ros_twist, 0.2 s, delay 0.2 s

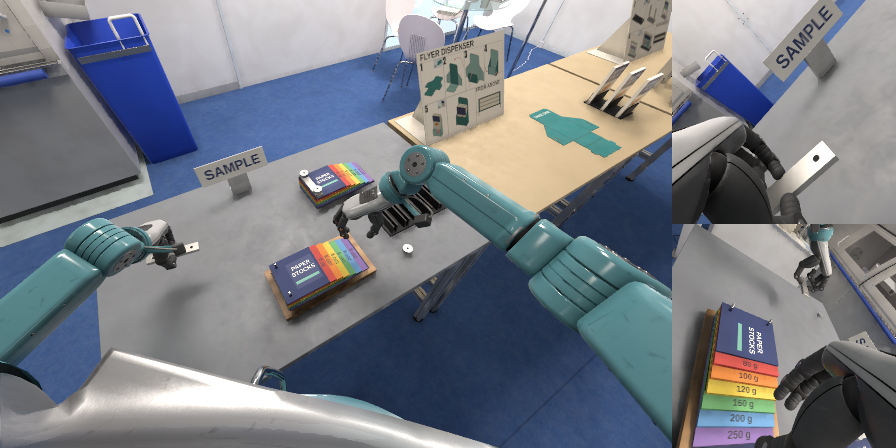R 479 45 117, 0 0 -100, -13 99 0, 39, tips 15 20 124, 21 74 126, 4 74 125. L 346 448 91, 0 0 -100, -83 -55 0, 9, tips 17 -31 106, 18 -63 108, 6 -45 63. Base. Camera 104 16 636, 60 13 -79, 21 -98 0

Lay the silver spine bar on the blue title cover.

right_twist: {linear: {x: 0.000, y: 0.000, z: 0.000}, angular: {x: 0.00, y: 0.00, z: 0.00}}
right_gripper: {position: 0.040}
right_thumb: {thumb_x: 0.000, thumb_y: 0.000, thumb_z: 0.000}
right_index: {index_x: 0.000, index_y: 0.000, index_z: 0.000}
right_middle: {middle_x: 0.000, middle_y: 0.000, middle_z: 0.000}
left_twist: {linear: {x: 0.013, y: -0.280, z: 0.000}, angular: {x: -0.02, y: 0.02, z: -0.70}}
left_gripper: {position: 0.000}
left_thumb: {thumb_x: 0.000, thumb_y: 0.000, thumb_z: 0.000}
left_index: {index_x: 0.000, index_y: 0.000, index_z: 0.000}
left_middle: {middle_x: 0.000, middle_y: 0.000, middle_z: 0.000}
cmd_vel: {linear: {x: 0.000, y: 0.000}, angular: {z: 0.00}}
